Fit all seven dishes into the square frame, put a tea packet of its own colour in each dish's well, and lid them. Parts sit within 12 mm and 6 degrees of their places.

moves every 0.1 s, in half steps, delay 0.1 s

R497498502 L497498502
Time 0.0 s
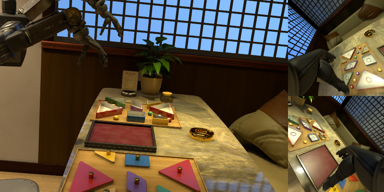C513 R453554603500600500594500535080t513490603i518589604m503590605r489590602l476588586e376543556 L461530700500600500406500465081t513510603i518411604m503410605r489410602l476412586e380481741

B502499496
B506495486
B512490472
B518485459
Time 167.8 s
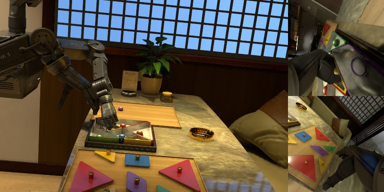C513 R460568486500600500600500502080t513490603i518589604m503590605r489590602l476588586e372557467 L478626612543590501497500600019t513482604i513439605m505463560r492467553l482467548e441554700

L498486501r500500502l500500501
L499476503l500500501
L498462501
L498456501
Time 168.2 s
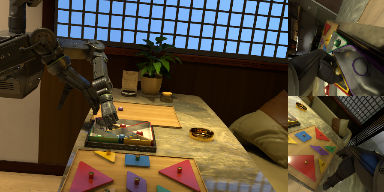C513 R461568486500600500600500502080t513490603i518589604m503590605r489590602l476588586e372557467 L478623612543590502496500600018t513482604i513439605m505464562r492467555l482467549e440552700

L498456501m500500501
L497466502
hold
hold
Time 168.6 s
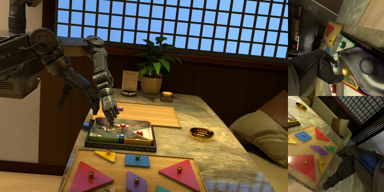C513 R460568486500600500600500502080t513490603i518589604m503590605r489590602l476588586e372557467 L477617612543590501497500600018t513482604i513439605m505464562r492467555l482467549e440547701

hold
hold
L500490507501500502500t500505500i500495500
L500482519499498503500
L502474541499494505500
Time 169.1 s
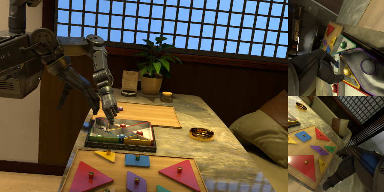C513 R461568486500600500600500502080t513490603i518589604m503590605r489590602l476588586e372557467 L477616613542591502497500600021t513485605i513437605m505464562r492467555l482467549e439546701

L501476567498492508500
L504480596500488512500l500501501
L506486621499486514500e416494565
L506492641499482517500e400518570
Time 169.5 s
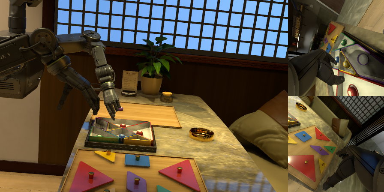C513 R460568486500600500600500502080t513490603i518589604m503590605r489590602l476588586e372557467 L478612625538593503491500600025t513487604i513434605m505464562r492467555l482467550e429541709

L507498655498480520500
L507500662496480521500
L506502665496480521500
L506502665496480521500
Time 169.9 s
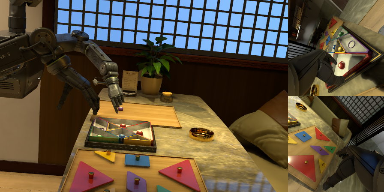C513 R460568486500600500600500502080t513490603i518589604m503590605r489590602l476588586e372557467 L479612650527596505480500598025t513487604i513434605m505464562r492467555l482468550e412546720

L506502665496480521500
L507502666495480519500
L507502666494480520500
L507504666494480520500
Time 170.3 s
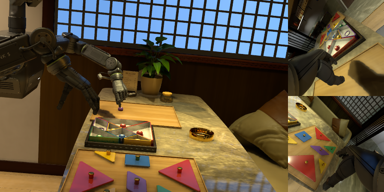C513 R460568486500600500600500502080t513490603i518589604m503590605r489590602l476588586e372557467 L480612678515599504469501595025t513487604i513434605m505464562r492467555l482468550e401549723

L505506663494480520500e498500501
L505516647494482518500e514498496
L505526623497484514500e525500494
L503542585499488510500e529506494
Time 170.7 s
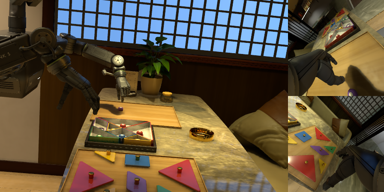C513 R460568487500600500600500502080t513490603i518589604m503590605r489590602l476588586e372556467 L481614704504600500459502591025t513487604i513434605m505464562r492467555l482468550e402550723

L501550548e529508494
L500546519
L500534507
hold
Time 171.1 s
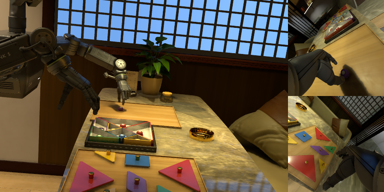C513 R461568486500600500600500502080t513490603i518589604m503590605r489590602l476588586e372557467 L481622712500600500455500589025t513487604i513434605m505464562r492467555l482468550e406551722

L498508501
L497502499
hold
hold
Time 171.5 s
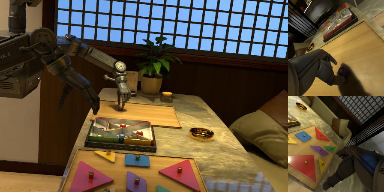C513 R460568486500600500600500502080t513490603i518589604m503590605r489590602l476588586e372557467 L481623712500600500455500589025t513487604i513434605m505464562r492467555l482468550e406551721

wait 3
L499498498
hold
hold
L496508498498500501500t500495500i500505500
L495518499
L495524499t500495500
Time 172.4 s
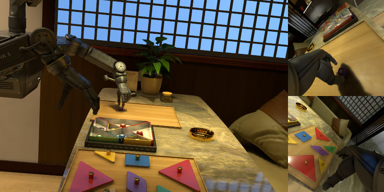C513 R460568486500600500600500502080t513490603i518589604m503590605r489590602l476588586e372557467 L481625712500600500455500589020t513484605i513438605m505464562r492467555l482468550e407552721

L497524499t500496500i500504500
L500520500t500496500i500504500
L500512500t500496500i500504500
Lt500496500i500504500
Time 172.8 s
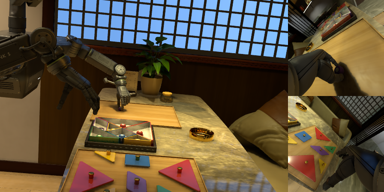C513 R460568486500600500600500502080t513490603i518589604m503590605r489590602l476588586e372556467 L481628712500600499455500589015t513480605i513442605m505464562r492467555l482468550e408553721

Lt500497499i500502499
Lt500493498i500507498m500500498r500499499l501499498
Lt501491498i501508498m500500497r500500497
L497494499l501500498
L497486499i501508498m500500497r500500498l500500498
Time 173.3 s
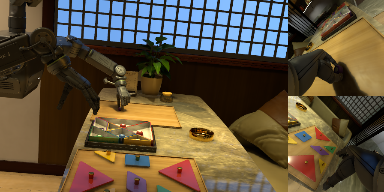C513 R460568486500600500600500502080t513490603i518589604m503590605r489590602l476588586e372557467 L481628712500600500455500589013t513479604i513443605m505464560r492466553l483467548e408553721

L498470501t500492498r500500498l500500498
L499454498t500495499i501506499m500500497r500500498l500500498
L497436490t500497499i501503499l500500498
L493426474m500499498r500499499l500499499
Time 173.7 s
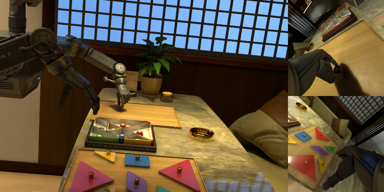C513 R461568487500600500600500502080t513490603i518589604m503590605r489590602l476588586e372557467 L481623712500600500455500589013t513479604i513443605m505464557r492467551l482467546e405551722

L487434440500504500500m500499500
L481452404500506500500i500504500
L476474379500508500500
L474486368500508500500
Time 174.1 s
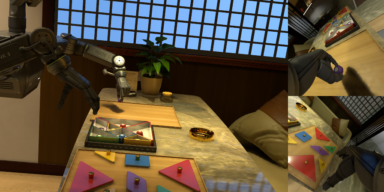C513 R460568486500600500600500502080t513490603i518589604m503590605r489590602l476588586e372556467 L479613701500600500457500590014t513479604i513442605m505463556r492466550l482466545e400550723

L472494365t500494499i500506499
L472498362498506501500t500493499i500507498m500500499r499499499
L472500362497508499500i501508498m500500498l500500499
L472500362497508499500t500492498r500499498
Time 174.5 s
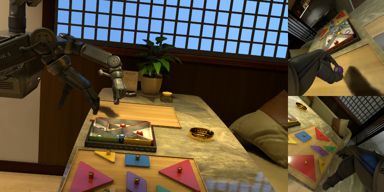C513 R460568486500600500600500502080t513490603i518589604m503590605r489590602l476588586e372556467 L475612678500600501460499592013t513479604i512443605m505463556r492465550l482466545e401550723

L472500362497508499500m500500498r500499498l500499498e546490486
L472500362497508499500t501491498i501508498e557486482
L472500362497508499500e571482474
L471500363498508501500
